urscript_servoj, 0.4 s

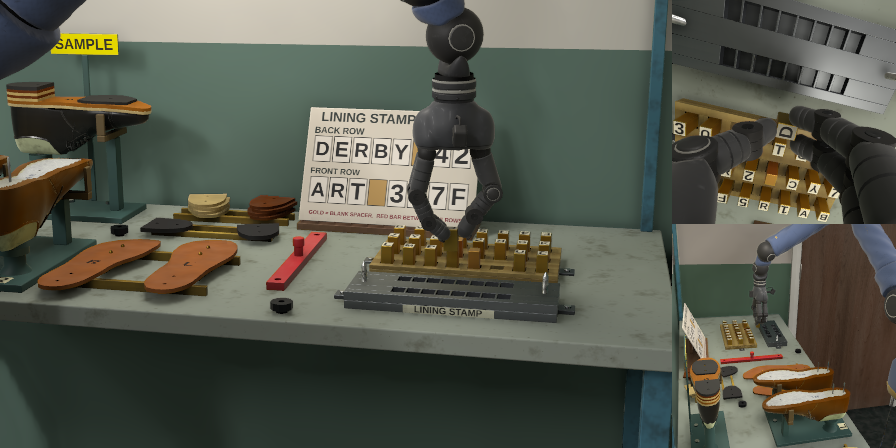R joints 3 130 -38 107 -46 28 13, 445 -832 894, 2 -1 -100, -2 100 -1, 11, tips 0 -18 176, 15 14 177, -15 17 178. Torso joints 532. Base. Camera -1084 -784 1294, 96 7 -25, 7 -100 -1
servoj([0.0559, 2.2617, -0.6592, 1.8614, -0.8042, 0.4871, 0.2191])
rq_move(237)
set_thumb([0.000, -0.018, 0.176])
set_index([0.015, 0.014, 0.177])
set_middle([-0.015, 0.017, 0.178])
set_torso([0.532])
set_base([0.000, 0.000, 0.0000])

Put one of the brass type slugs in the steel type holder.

servoj([0.0250, 2.3740, -0.7362, 1.9748, -0.6181, 0.4825, -0.5444])
rq_move(255)
set_thumb([0.000, -0.012, 0.174])
set_index([0.015, 0.012, 0.177])
set_middle([-0.015, 0.010, 0.176])
set_torso([0.531])
set_base([0.000, 0.000, -0.0003])
